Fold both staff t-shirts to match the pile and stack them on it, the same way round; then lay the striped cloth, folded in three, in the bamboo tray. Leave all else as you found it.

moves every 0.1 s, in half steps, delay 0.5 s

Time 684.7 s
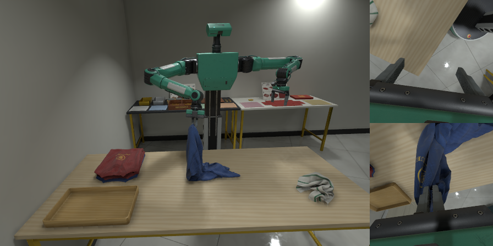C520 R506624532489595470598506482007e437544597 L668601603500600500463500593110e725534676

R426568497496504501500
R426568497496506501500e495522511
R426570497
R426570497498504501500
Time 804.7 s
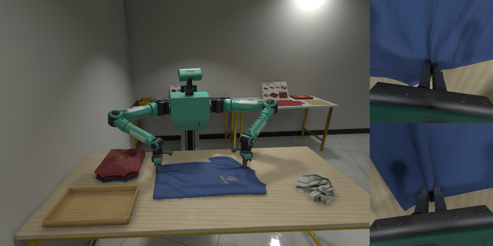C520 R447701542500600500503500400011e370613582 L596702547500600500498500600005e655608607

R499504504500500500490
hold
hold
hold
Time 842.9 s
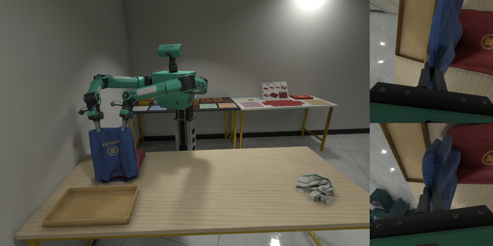C520 R362619530522590462498539592006e332554640 L398619530480590462498539592008e500548542

R502532540 L502534538498500501500e480512505
R502534540498500499500 L502534540498500501500
R502534540 L502534540
R502534540498500499500 L502534540496500499500
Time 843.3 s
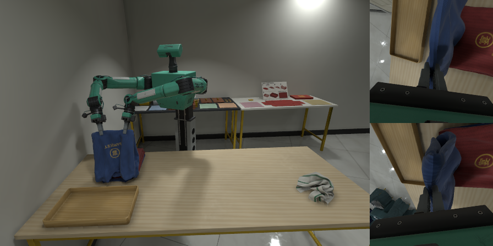C520 R362626537522590461498540592006e327557647 L398626537480590460498540592007e497551543

R502534540 L502536538
R502534540498500501500 L502534538
R502534540 L502534538498502501500
R502534540498500499500e492510523 L504534540
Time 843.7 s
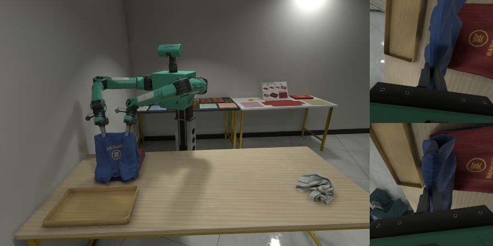C520 R362634546522589460498541591006e324559653 L397634546480589459498541591007e493554543

R502534540498500499500 L504534538498500499500
R500532539496500501500 L502534540498500499500
R502534540 L502534540496500499500e470522513
R502534540498500499500 L500534537e469518514
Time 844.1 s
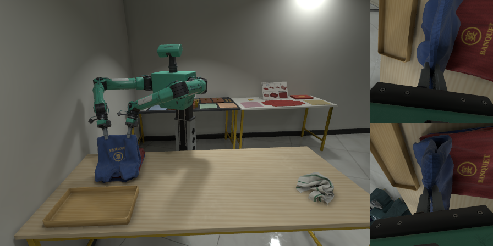C520 R361641553522589459498542591006e321562659 L397641553480589458498543590007e489558545

R502534538498500499500 L502534540498500501500
R502538540498500499500 L502536538498500501500
R502532538 L502532538
R504534540498500501500 L502534538496500499500
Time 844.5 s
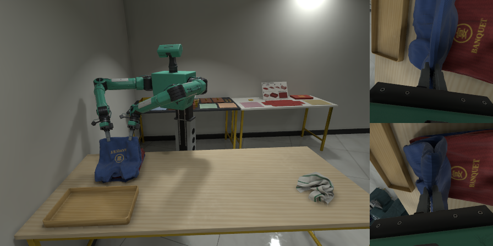C520 R361649562521588457498544590006e319564665 L397649562480588457498544590007e484563546

R502532540 L502534540
R501534542498500499500 L500534539498500501500
R500534539496500499500 L502534538498500501500
R502534540 L502534538e471526521
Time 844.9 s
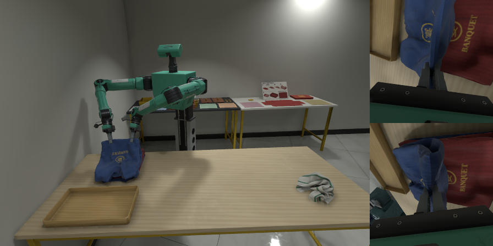C520 R361656569522587456498545589006e318567671 L396656570480587455498545589007e478567549

R502534540 L502534540498500499500
R502534540498500501500 L502534540496500499500
R502536540e499516520 L502536540
R502534540498500499500e499512518 L500534537498502501500
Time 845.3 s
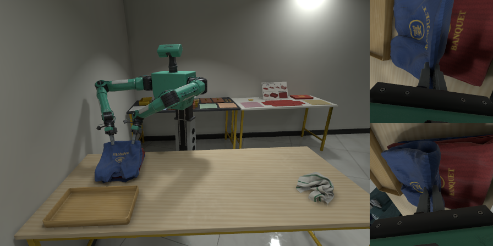C520 R360663577522587455498547588006e316571677 L396663578480586454498547588007e473573552

R502532540498500499500e500516523 L502532538498500501500
R502532540498500501500e500516525 L502532540e483546524
R503532542498500501500 L501532544498500499500e494566521
R501532544 L501532544e501574521
